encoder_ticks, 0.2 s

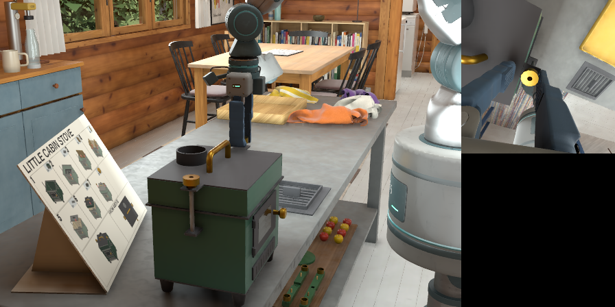R joints -8 26 112 0 41 -160, 520 68 258, 0 0 -100, -20 -98 0, 42. Torso joints 241. Base. Camera 479 1291 590, 5 -96 -29, -100 -5 0
1957,2341,3328,2045,2520,225,42,241,0,0,2048

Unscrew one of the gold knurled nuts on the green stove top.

1957,2341,3328,2045,2519,228,42,241,0,0,2048
